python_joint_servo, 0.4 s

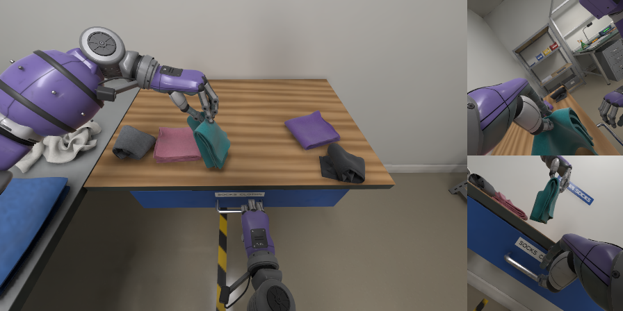R joints 9 19 -44 120 -68 -46 72, 384 -38 739, 60 4 -80, 80 4 60, 14, tips 16 35 123, 21 62 124, 4 66 125, -13 64 122. L joints 93 41 -54 87 118 -68 -57, 531 60 976, -1 -42 -91, 0 91 -42, 4, tips 15 -32 125, 22 -51 126, 3 -52 126, -13 -47 122. Torso joints 379. Base. Head 0 50. Camera 179 0 1254, 64 0 -77, 0 -100 0
right.servo_j([0.160, 0.331, -0.761, 2.086, -1.182, -0.807, 1.257])
right.gripper.move(0.014)
right.move_thumb(0.016, 0.035, 0.123)
right.move_index(0.021, 0.062, 0.124)
right.move_middle(0.004, 0.066, 0.125)
right.move_ring(-0.013, 0.064, 0.122)
left.servo_j([1.621, 0.722, -0.934, 1.523, 2.065, -1.187, -0.988])
left.gripper.move(0.004)
left.move_thumb(0.015, -0.032, 0.125)
left.move_index(0.022, -0.051, 0.126)
left.move_middle(0.003, -0.052, 0.126)
left.move_ring(-0.013, -0.047, 0.122)
torso.move(0.379)
base.move(0.000, 0.000, 0.000)
head.move(-0.001, 0.871)

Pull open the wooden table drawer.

right.servo_j([0.200, 0.286, -0.747, 1.953, -1.268, -0.769, 1.368])
right.gripper.move(0.020)
right.move_thumb(0.015, 0.029, 0.125)
right.move_index(0.021, 0.064, 0.125)
right.move_middle(0.004, 0.064, 0.125)
left.gripper.move(0.000)
left.move_thumb(0.019, -0.066, 0.111)
left.move_index(0.019, -0.031, 0.117)
left.move_middle(0.005, -0.041, 0.120)
head.move(-0.002, 0.868)
